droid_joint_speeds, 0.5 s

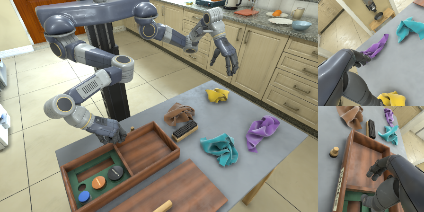R joints -29 79 86 87 -47 -115 -120, 501 -196 115, 0 0 -100, 33 95 0, 39, tips 15 20 124, 23 74 125, 6 74 125, -10 40 66, -21 39 60. L joints 71 67 -48 102 61 -96 10, 474 389 229, 0 0 -100, -100 0 0, 96, tips 15 12 123, 21 -106 124, 4 -106 125, -13 -107 122, -28 -104 102. Torso joints 538. Base. Camera 975 -264 654, -65 39 -65, 53 85 -3

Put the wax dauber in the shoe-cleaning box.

[-0.60, 0.42, 0.44, 0.48, -0.48, 0.32, -0.33, 0.59, 0.000, 0.000, 0.000, 0.000, 0.000, 0.000, 0.000, 0.000, 0.000, 0.000, 0.000, 0.000, 0.000, 0.000, 0.000, -0.01, 0.02, 0.01, 0.00, 0.01, -0.01, 0.01, 0.00, 0.000, 0.000, 0.000, 0.000, 0.000, 0.000, 0.000, 0.000, 0.000, 0.000, 0.000, 0.000, 0.000, 0.000, 0.000, -0.006, 0.000, 0.000, 0.000]
